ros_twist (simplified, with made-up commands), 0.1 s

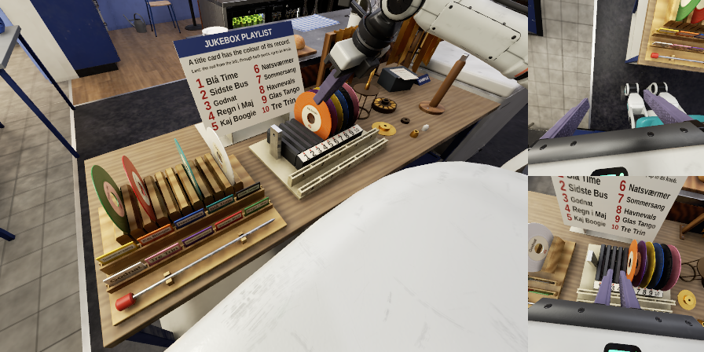R 435 -517 1011, 47 -5 -88, -10 -99 0, 16. L 270 280 1062, 0 0 -100, 12 -99 0, 128. Base. Head -41 49. Camera 129 -51 1302, 50 -43 -75, -65 -76 0

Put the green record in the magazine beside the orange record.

right_twist: {linear: {x: 0.032, y: 0.238, z: -0.004}, angular: {x: -0.02, y: -0.03, z: -0.05}}
right_gripper: {position: 0.016}
left_twist: {linear: {x: 0.000, y: 0.000, z: 0.000}, angular: {x: 0.00, y: 0.00, z: 0.00}}
left_gripper: {position: 0.128}
cmd_vel: {linear: {x: 0.000, y: 0.000}, angular: {z: 0.00}}
head: {pan: 0.00, tilt: 0.00}
